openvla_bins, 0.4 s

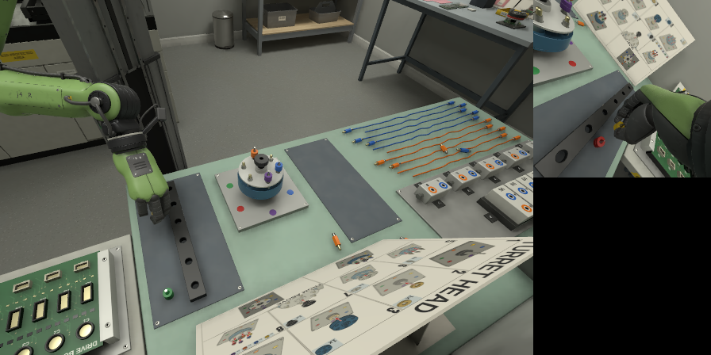R -232 70 545, -19 74 65, 62 60 -50, 8, tips 15 35 124, 24 57 126, 6 58 125, -10 40 60. Base. Camera 1365, 5 -67 -74

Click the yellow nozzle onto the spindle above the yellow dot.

181 82 119 129 109 105 0 129 133 125 128 126 127 128 126 127 128 129 127 128 128 128
